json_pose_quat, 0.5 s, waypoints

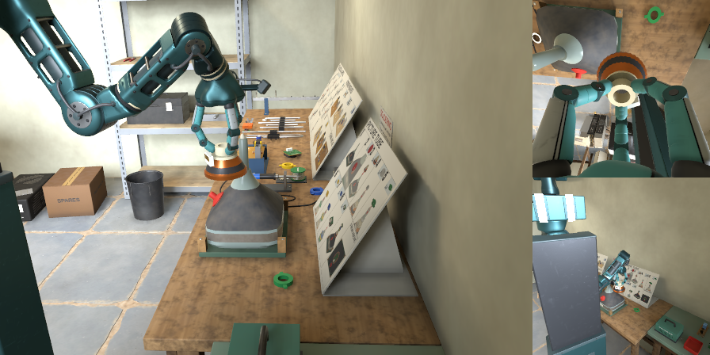R 222 -392 1040, 4 0 -100, -99 14 -4, 31, tips 0 -23 152, 21 12 152, -21 12 151. Base. Camera -634 -834 1332, 87 35 -36, 37 -93 -3
{"arm": {"position": [0.222, -0.392, 1.040], "rotation": [0.013, -0.657, 0.753, -0.014], "gripper": 0.031, "thumb": [0.000, -0.023, 0.152], "index": [0.021, 0.012, 0.152], "middle": [-0.021, 0.012, 0.151]}, "base": [0.000, 0.000, 0.000]}

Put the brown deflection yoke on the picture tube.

{"arm": {"position": [0.317, -0.387, 1.110], "rotation": [0.010, -0.512, 0.859, -0.012], "gripper": 0.016, "thumb": [0.000, -0.002, 0.142], "index": [-0.005, -0.003, 0.136], "middle": [0.004, -0.003, 0.136]}}
